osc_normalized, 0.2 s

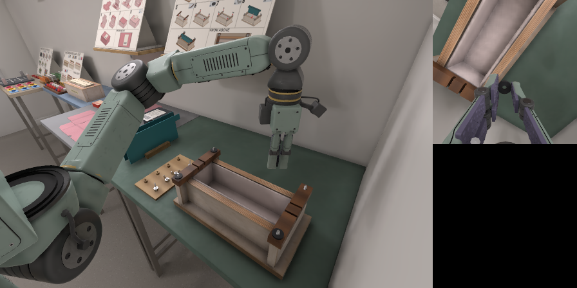R 642 -203 174, -1 0 -100, 82 58 -1, 19. Base. Camera 252 -349 478, 64 55 -54, 62 -78 -5

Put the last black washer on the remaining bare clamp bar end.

[0.003, -0.278, -0.017, 0.000, 0.000, 0.000, 1.00, 0.000, 0.000, 0.000]
